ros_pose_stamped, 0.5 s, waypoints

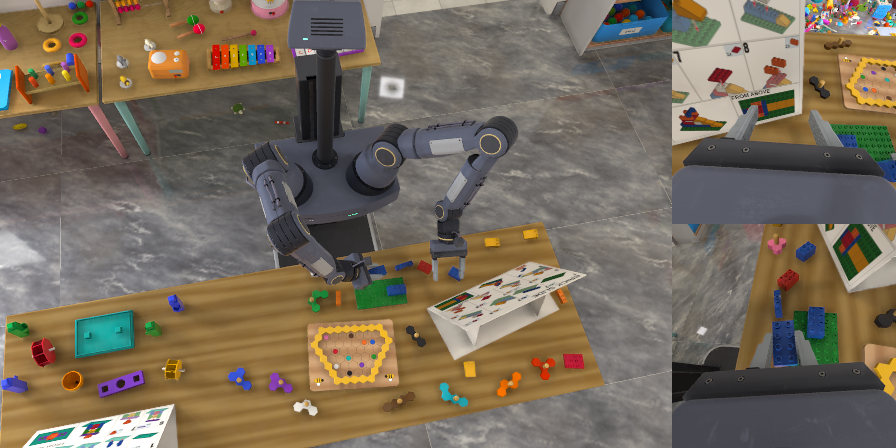R 361 110 845, -10 72 -68, 99 14 0, 30. L 436 329 907, 76 -7 -65, -8 -100 0, 74. Base. Camera 919 -174 2579, -40 10 -91, 18 98 2
right_pose: {position: {x: 0.3613, y: 0.1104, z: 0.8447}, orientation: {x: -0.601, y: -0.693, z: -0.261, w: 0.301}}
right_gripper: {position: 0.0304}
left_pose: {position: {x: 0.4363, y: 0.3290, z: 0.9069}, orientation: {x: 0.907, y: -0.038, z: 0.419, w: 0.018}}
left_gripper: {position: 0.0735}
base: {forward: 0.0000, left: 0.0000, turn_left: 0.000}

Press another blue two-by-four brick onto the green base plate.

right_pose: {position: {x: 0.4128, y: 0.1113, z: 0.8215}, orientation: {x: -0.661, y: -0.636, z: -0.288, w: 0.274}}
right_gripper: {position: 0.0003}
left_pose: {position: {x: 0.4354, y: 0.3303, z: 0.9067}, orientation: {x: 0.907, y: -0.038, z: 0.419, w: 0.018}}
base: {forward: 0.0004, left: 0.0005, turn_left: 0.000}
